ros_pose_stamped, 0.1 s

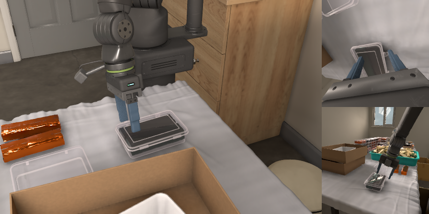R 199 352 50, -2 27 -96, 5 -96 -27, 72. Camera 411 1029 578, -33 -75 -57, -92 40 0
pose: {position: {x: 0.1989, y: 0.3517, z: 0.0498}, orientation: {x: -0.990, y: -0.028, z: 0.006, w: 0.138}}
gripper: {position: 0.0721}

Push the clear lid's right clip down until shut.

pose: {position: {x: 0.1984, y: 0.3539, z: 0.0388}, orientation: {x: -0.990, y: -0.028, z: 0.005, w: 0.138}}
gripper: {position: 0.0722}
